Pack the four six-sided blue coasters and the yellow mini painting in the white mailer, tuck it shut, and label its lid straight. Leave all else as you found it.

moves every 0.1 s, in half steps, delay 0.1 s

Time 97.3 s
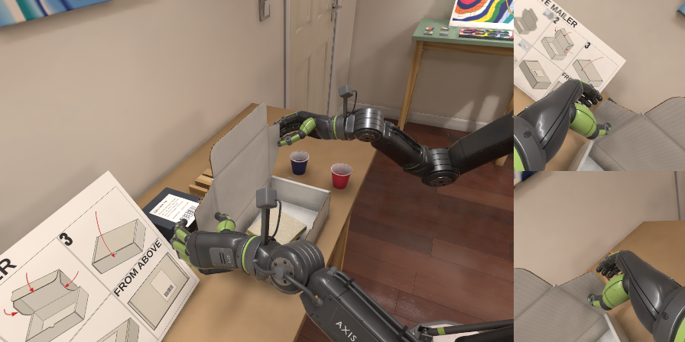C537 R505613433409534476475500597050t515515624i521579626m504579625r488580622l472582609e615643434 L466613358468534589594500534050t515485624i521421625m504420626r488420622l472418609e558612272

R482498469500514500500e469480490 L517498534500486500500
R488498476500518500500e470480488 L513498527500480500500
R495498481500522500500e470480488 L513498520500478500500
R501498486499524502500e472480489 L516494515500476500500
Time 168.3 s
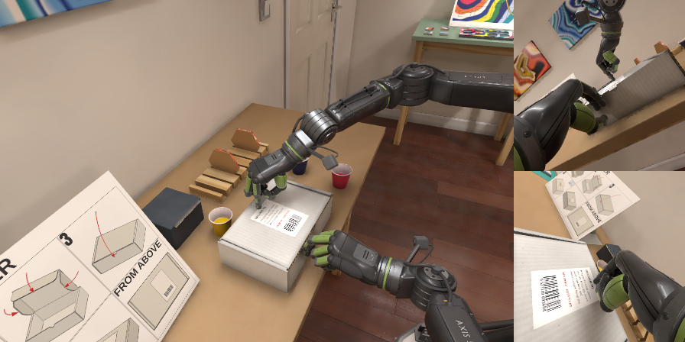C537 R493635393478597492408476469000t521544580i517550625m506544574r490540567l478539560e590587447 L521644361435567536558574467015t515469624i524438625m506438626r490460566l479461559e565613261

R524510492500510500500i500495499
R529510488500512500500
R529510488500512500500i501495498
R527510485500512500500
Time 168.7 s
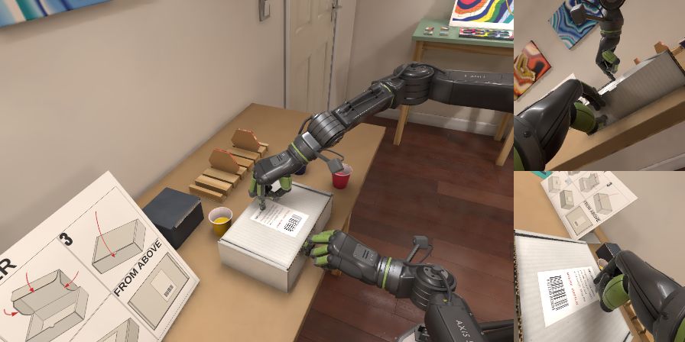C537 R496635392476597494406475475000t521544580i517550625m506544574r490540567l478539560e591587448 L521644361435567536558574467015t515469624i524438625m507439625r490460566l479461559e565613261

R527510487500512500500i501493497 Lm500498500
R529510488500512500500i500497499
R529510486502512501500
R527510485500512500500i501496498 Lm499498501
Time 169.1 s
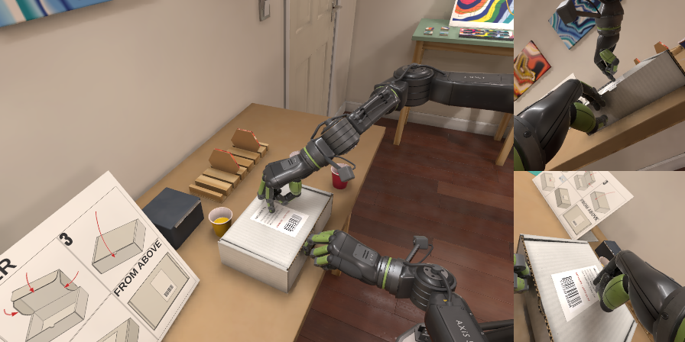C537 R501635389474596496405474483000t521544580i517547624m506544574r490540567l478539560e592588449 L521644361435567536558574467015t515469624i524438625m507439625r490460566l479461559e565613261

R527510485500512500500i501494497
R527512485500512500500
R527510485500512500500i502491497
R529510486500512500500i501495498
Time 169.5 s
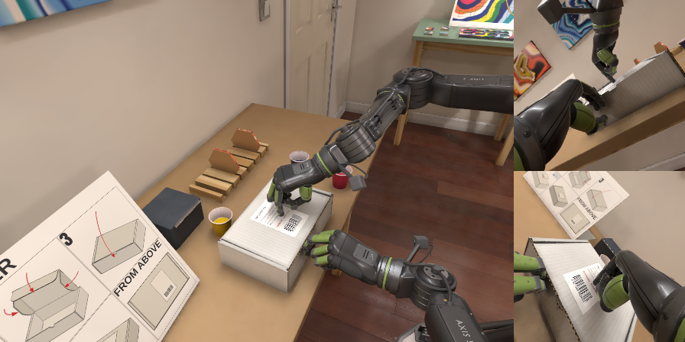C537 R506635386472596499404472492000t521544580i518546623m506544574r490540567l478539560e592590449 L521644361435567536558574467015t515469624i524438625m506438625r490460566l479461559e565613261

R529510486500512500500i501493497
R527510485500512500500i501492496
R527510485500512500500
R527510485500510500500
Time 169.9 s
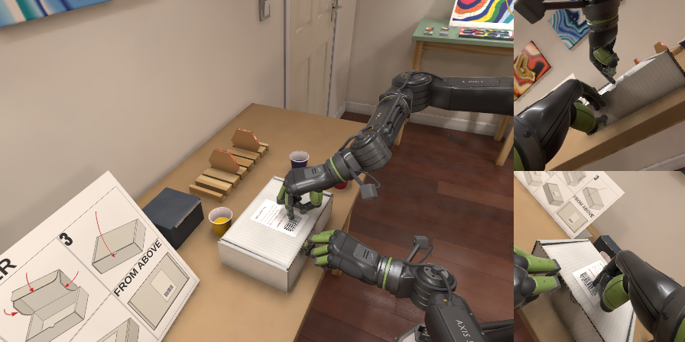C537 R511635383470595501405470501000t521544580i519542622m506544574r490540567l478539560e591592448 L521644361435567536558574467015t515469624i524438625m506438625r490460566l479461559e565613261

R524510488500510500500i500494497
R516510493i500496498 Lm501498501
R508510497501502498500
hold
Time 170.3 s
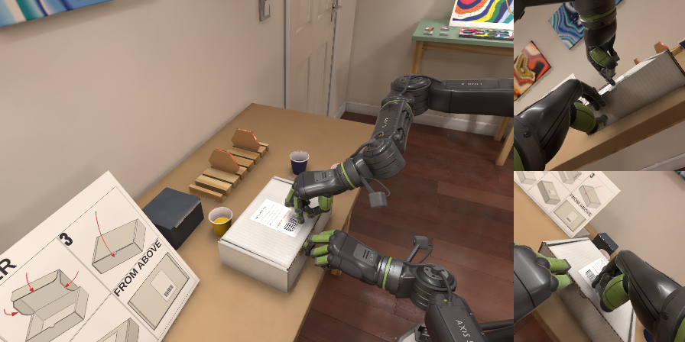C537 R514636381469595503405469508000t521544580i519538621m506544574r490540567l478539560e590594446 L521644361435567536558574467015t515469624i524438625m506438625r490460566l479461559e565613261

Ri500499499
hold
Ri499500500
R506506500i499501501 L504496501t500506500i500493500m500491500
R506488500 L509482493t500512500i500487500m500483500
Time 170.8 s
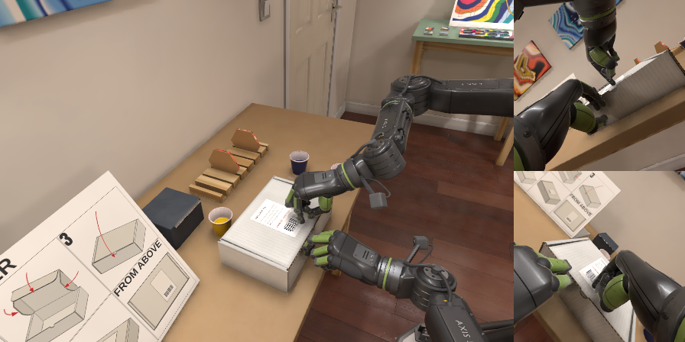C537 R515636381470595503405469508000t521544580i519538620m506544574r490540567l478539560e590594446 L521644361435567536558574467015t515469624i524438625m507438625r490460566l479461559e565613261

R507464505 L514462480i500489500m499482500
R516446526i499502501 L516444465497500497500m499493500
R529444546499500502500i499504502 L511432455495500491500m500502500e512444453
R539456565e540474561 L493428452492500486500e513428451
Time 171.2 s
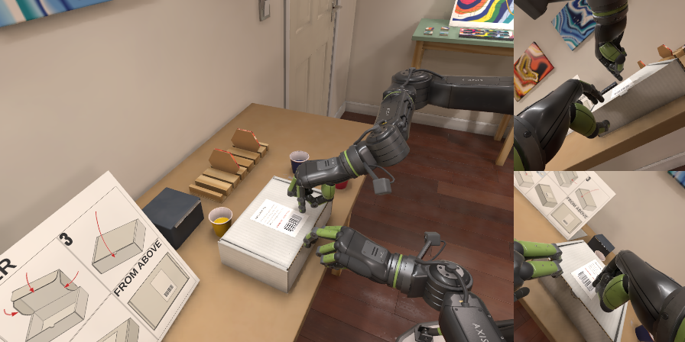C537 R517628384470595503405470507000t521544580i518543623m506544574r490540567l478539560e591591448 L523635355436569535560573466041t515480624i524426625m506422626r490460566l479461559e566609256

R545468578499500502500i500502501e553480568 L475432454488500480500e513420456
R546476580501500503500e561484569 L466434456485500477500
R545478578i500502501 L465436458487500478500
R545478576499500502500i499502501 L473450466491500484500
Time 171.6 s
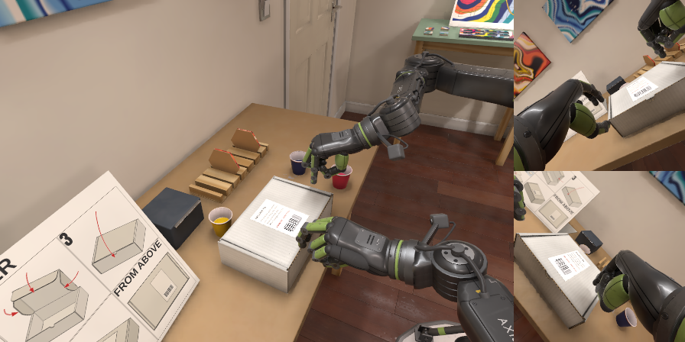C537 R526621401468595503406468507000t521544580i518546624m506544574r490540567l478539560e602586462 L517621345447580529570560461040t515481624i524426625m506425626r490460566l479461559e569592246

R542478573 L484464476494500489500
R533482558 L494480489496500494500
R525488540500500500500
R513494520
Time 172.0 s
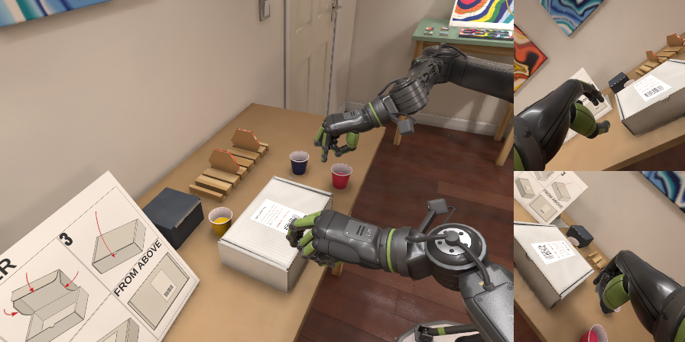C537 R534617415467594503406467508000t521544580i517548624m506544574r490540567l478539560e617585474 L514615341453585526574553459040t515481624i524426625m506425626r490460566l479461559e572585243

L501500498
hold
hold
hold
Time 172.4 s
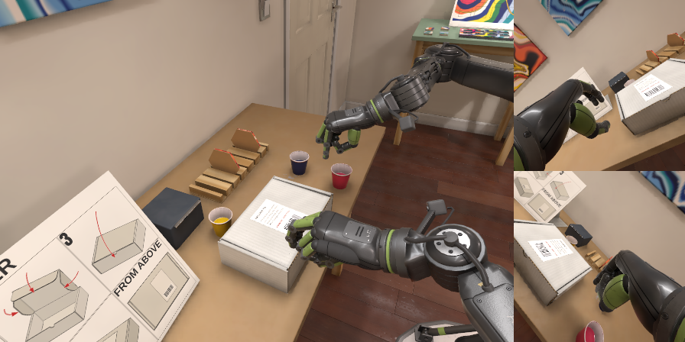C537 R535617416467594503406467508000t521544580i517548625m506544574r490540567l478539560e620585475 L514615340453585526574553459040t515481624i524426625m506425626r490460566l479461559e572585243

hold
hold
hold
hold
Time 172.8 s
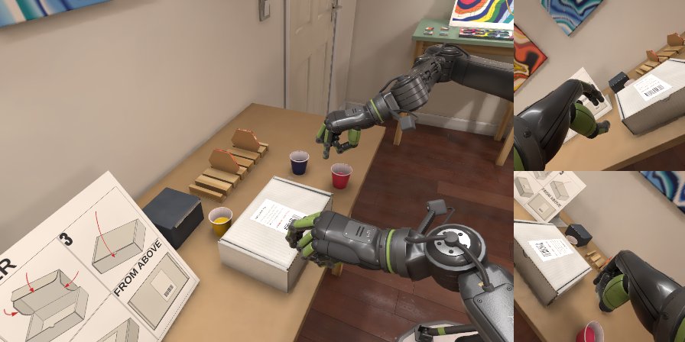C537 R535617416467594503406467508000t521544580i517548625m506544574r490540567l478539560e620585475 L514615340453585526574553459040t515481624i524426625m506425626r490460566l479461559e572585243

hold
hold
